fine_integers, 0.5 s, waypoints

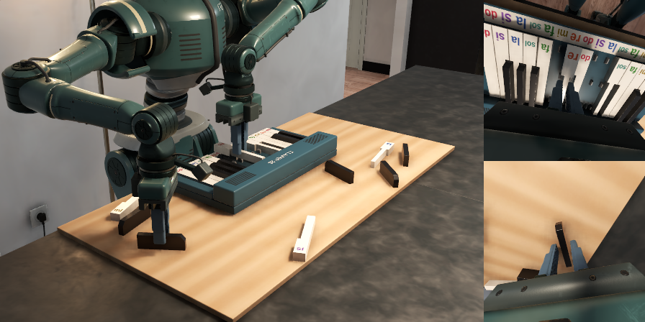R 439 -483 46, 0 -1 -100, 56 -83 1, 24. L 338 -131 73, 0 0 -100, 1 100 0, 9. Base. Camera 1138 -1120 587, -57 72 -40, 78 62 -1
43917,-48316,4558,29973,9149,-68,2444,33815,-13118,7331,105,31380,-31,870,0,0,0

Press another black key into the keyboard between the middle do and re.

43926,-48294,4850,29981,9153,-68,0,33836,-13107,6324,101,31375,-33,0,1,-12,-2
